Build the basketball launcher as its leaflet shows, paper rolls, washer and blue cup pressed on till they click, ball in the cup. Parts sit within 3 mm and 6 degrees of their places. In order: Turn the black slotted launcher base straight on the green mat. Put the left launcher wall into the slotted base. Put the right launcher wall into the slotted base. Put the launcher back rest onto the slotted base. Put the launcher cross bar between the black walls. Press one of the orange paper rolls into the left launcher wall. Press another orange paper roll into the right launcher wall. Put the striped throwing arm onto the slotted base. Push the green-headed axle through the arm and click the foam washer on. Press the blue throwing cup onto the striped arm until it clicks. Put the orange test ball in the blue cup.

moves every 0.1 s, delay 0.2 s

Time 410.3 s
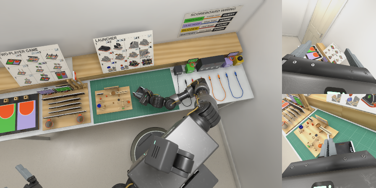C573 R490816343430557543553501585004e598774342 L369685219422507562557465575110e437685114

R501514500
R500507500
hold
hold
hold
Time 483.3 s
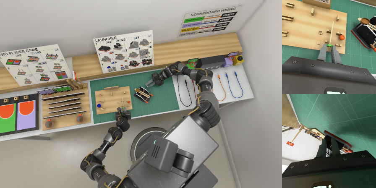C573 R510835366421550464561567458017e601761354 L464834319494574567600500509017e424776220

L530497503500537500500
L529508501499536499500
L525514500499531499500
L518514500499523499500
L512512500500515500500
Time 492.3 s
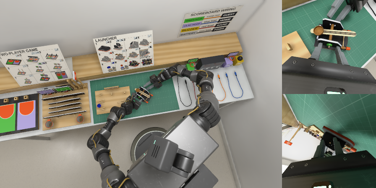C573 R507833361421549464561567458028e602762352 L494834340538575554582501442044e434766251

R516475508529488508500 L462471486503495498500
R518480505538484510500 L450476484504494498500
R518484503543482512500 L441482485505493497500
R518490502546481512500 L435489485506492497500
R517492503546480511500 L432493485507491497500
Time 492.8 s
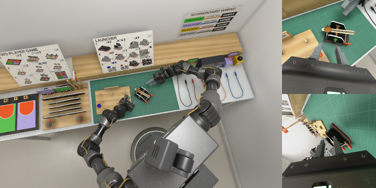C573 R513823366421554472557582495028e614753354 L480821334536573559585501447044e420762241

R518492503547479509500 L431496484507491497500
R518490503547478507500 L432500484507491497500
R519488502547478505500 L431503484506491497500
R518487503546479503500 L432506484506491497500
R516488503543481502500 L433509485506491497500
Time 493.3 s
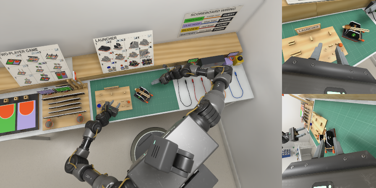C573 R521818367419557487533564569028e626744353 L448818327530565570591502459044e407759220

R514489502537484502500 L439513486506492497500
R510492501527488502500 L448516488505493498500
R507494502518492501500 L460518490504495499500
R503498501509496501500 L475516494503497499500
L485513497
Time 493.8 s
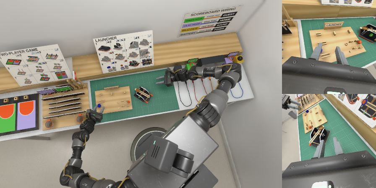C573 R529813368418558500506508600028e633735352 L419823320523556579596500472044e403758207

L495508499
L498503500500499500500
hold
hold
hold
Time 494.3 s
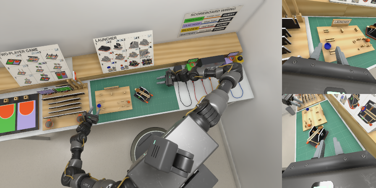C573 R529813369418557502503500600028e634734352 L411828318522554581597500475044e405760206

L501502502
L502505506
L504509512
L504513516500500501500
L505515518
L504516516
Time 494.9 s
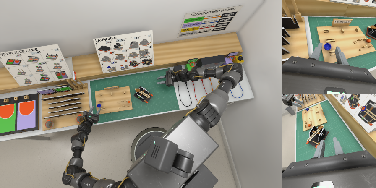C573 R529812368418557502503500600028e634734352 L412830320521554581597500475044e406761209

L503514511
L502513506
L501510503
L500507501
hold
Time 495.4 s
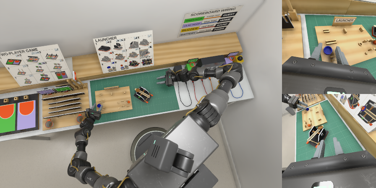C573 R529813369418557502503500600028e634734352 L414836327521554581597501475044e411764217

hold
hold
L500500500500500500460
L500500500500500500460
L500500500500500500460
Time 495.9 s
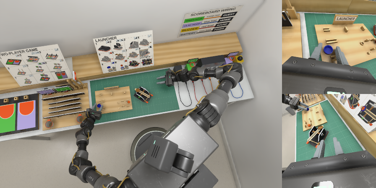C573 R529813368418557502503500600028e634734352 L414838327521554581597501475044e412765219

hold
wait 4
L500496500
L501491500
L503480502
L509471504499501499500
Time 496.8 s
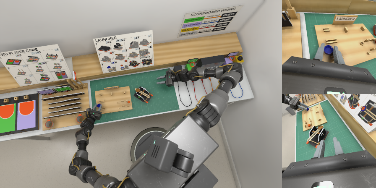C573 R529813368418557502503500600028e634734352 L414837327521554581597501475029e411765218

L520464508499502498500
L532464513499503497500
L547470519498504495500
L557478524498504494500
L565486527498504494500
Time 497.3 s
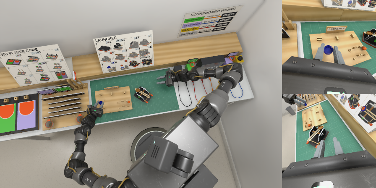C573 R529812368418557502503500600028e634734352 L422823331524555580596498473029e407761216

L568492528497504494500
L569496528497505494500
L569499528497505494500
L568502527497505494500
L568505528497504495500
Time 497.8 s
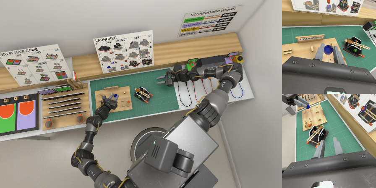C573 R529813368418557502503500600028e634734352 L453818343535555576593487466029e414763230

L566508526496504495500
L562511524497504495500
L550513520497503496500
L536515514498502497500
L520514508
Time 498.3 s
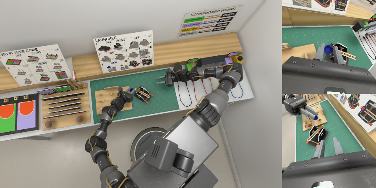C573 R529813369418557502503500600028e634734352 L484822356545555570589477461029e431766248

L509511503
L502506501
hold
hold
hold
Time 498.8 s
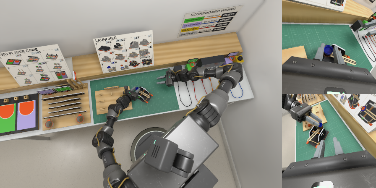C573 R529813368418557502503500600028e634734352 L491827359547555569588475460029e441767254

L500502499
L500504498
L500506498500500501500
L501506498
hold
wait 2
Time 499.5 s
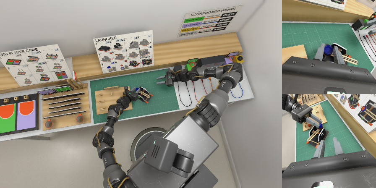C573 R529813368418557502503500600028e634734352 L491829358546556569588476460029e442768254

hold
L499500500
hold
L500502500
L501503500
L501505499
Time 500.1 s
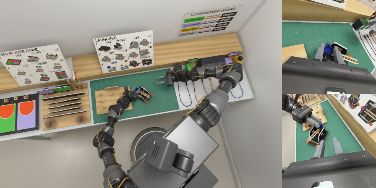C573 R529813368418557502503500600028e634734352 L491829358546556569588476460029e442768254

L501505499
L500505499
L501506499
hold
hold
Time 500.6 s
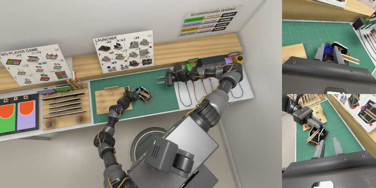C573 R529812368418557502503500600028e634734352 L492831358547555569588476460029e443768254

R500500501 L500504499
L500502499
L499501499
L499499499
hold
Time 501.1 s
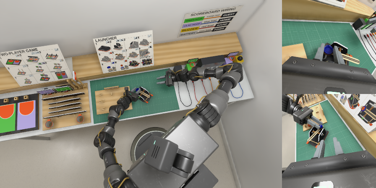C573 R529812368418557502503500600028e634734352 L492831358547555569588476460029e443769254

L499499500
hold
hold
hold
L500499500500500500510
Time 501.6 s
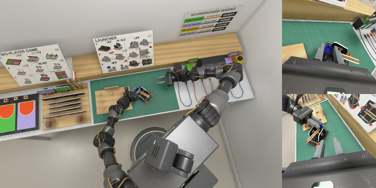C573 R529812368418557502503500600028e634734352 L492830358546556569588476460029e443768254

L500499500500500500508
hold
hold
hold
hold
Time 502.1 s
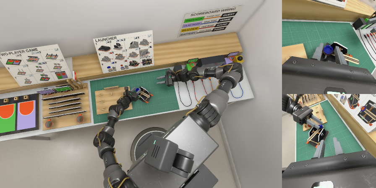C573 R529812368418557502503500600028e634734352 L492830358546556569588476460037e442768254

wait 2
L499496500
L498492500
L494484497501497501500e490503490
L492480492501494502500
L488479481501487504500
L484481471502482506500
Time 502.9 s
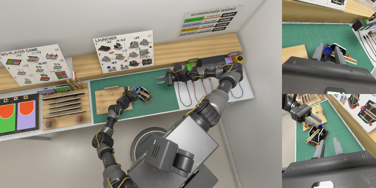C573 R529812369418557502503500600028e634734352 L490826358544556570589477462037e441768253

L481488460502476508500
L479494454502472510500
L480502452500471510500
L481509453499472509500
L483515459498476508500
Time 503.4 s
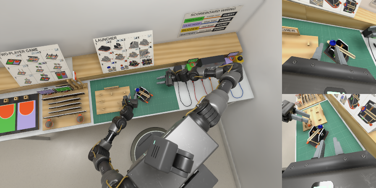C573 R529812368418557502503500600028e634734352 L482820342512557581599489494037e434777235

L487519466499481507500
L491517478499488505500
L494513487500492503500
L497507495
L499504498500498501500
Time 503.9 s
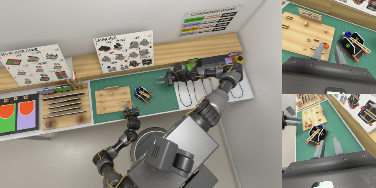C573 R529812368418557502503500600028e634734352 L476826326481559579597499524037e439783226

L500501500
hold
hold
L499502503
L498505506
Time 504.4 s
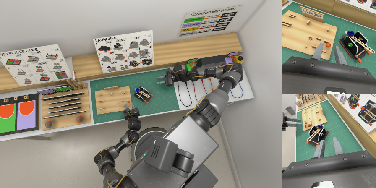C573 R529812368418557502503500600028e634734352 L475828326478559578596500527037e441784226

L497509512
L496512516
L496514518
L496515516500501500500
L497515511
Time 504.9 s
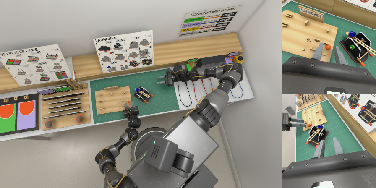C573 R529812368418557502503500600028e634734352 L474831330478558578596500527037e443784228

L498513506
L499509502
L499506501
hold
hold
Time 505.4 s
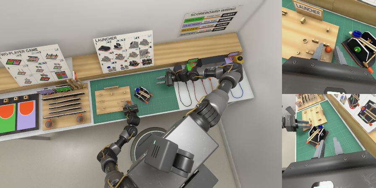C573 R529812368418557502503500600028e634734352 L473837334479559578597500526037e445784230

hold
L500500500500500500463
hold
hold
hold
hold
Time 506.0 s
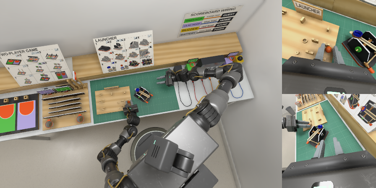C573 R529812368418557502503500600028e634734352 L473838335479559578597500526022e446785230

hold
L500496500
L500492500
L501482502500501499500
L503475505500503498500
L508467513500508496500
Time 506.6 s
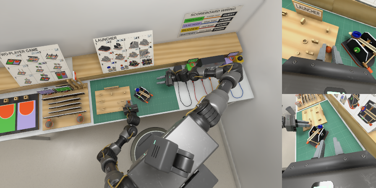C573 R529812368418557502503500600028e634734352 L473836335479559578597500526020e445784230

L514465520499514495500
L521467529499520492500
L525475534498525490500
L528488537497528488500
L528499535495528489500e505480540
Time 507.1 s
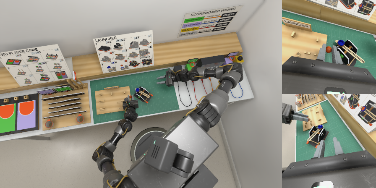C573 R529812368418557502503500600028e634734352 L479821343499560580599493507020e439781233

L525508529495524490500
L520511522495519492500
L512510512497512495500
L506508505498506497500
L502505501
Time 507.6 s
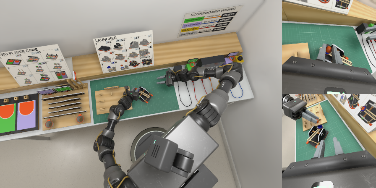C573 R529813369418557502503500600028e634734352 L490822358537562569593477471020e442772249

hold
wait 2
L499502500
L499503500
L499505500
L499507500
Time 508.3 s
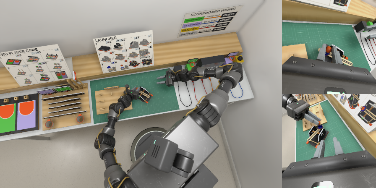C573 R529812369418557502503500600028e634734352 L491824358540562567592475469020e443770253

L499508499
L499508499
L500507500
L500505500
L500503500
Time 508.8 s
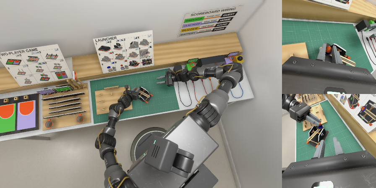C573 R529812369418557502503500600028e634734352 L491827358540562567592475469020e444771253

hold
hold
hold
L500500499500500500512
hold
hold
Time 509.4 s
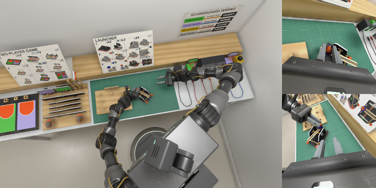C573 R529812369418557502503500600028e634734352 L491829358540562567592475469020e445771253

hold
hold
hold
L500495500
L499490499
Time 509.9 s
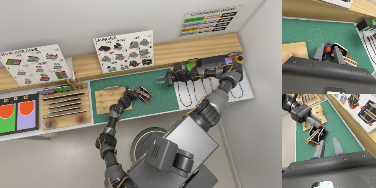C573 R529812368418557502503500600028e634734352 L491829358540562567592475469032e445771253

L496480494
L492474487
L486466477
L481464468
L478465463
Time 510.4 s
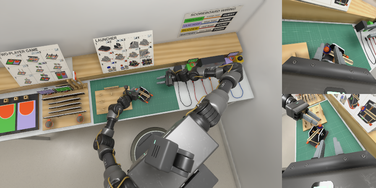C573 R530812369418557502503500600028e634734352 L490823356540562567592475469032e441770250

L479470464
L483478473500501500500
L489486482
L495493492
hold
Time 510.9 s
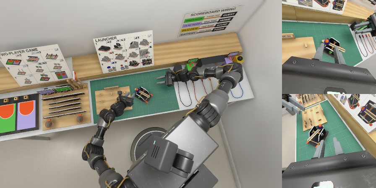C573 R529812368418557502503500600028e634734352 L480808341540562568592476469032e425769237

hold
hold
hold
hold
hold
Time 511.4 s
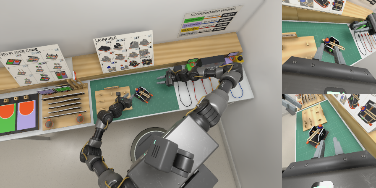C573 R529812369418557502503500600028e634734352 L479806339540562567592475468032e423769236

hold
hold
hold
hold
hold
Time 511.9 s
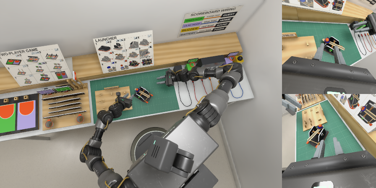C573 R529812368418557502503500600028e634734352 L479806339540562567592475468032e423769236

done
